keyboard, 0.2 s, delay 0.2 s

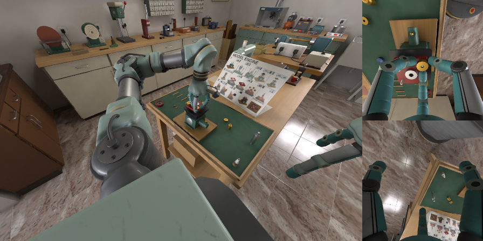R 308 247 100, 0 100 0, -52 0 85, 142, tips 0 -82 147, 71 41 147, -71 41 147. L 76 369 463, 0 100 0, -35 0 -94, 27, tips 0 21 147, 18 -12 147, -19 -10 146. Base. Head 59 45. Camera 539, 0 70 71, 100 0 0

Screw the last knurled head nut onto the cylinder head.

L> r2
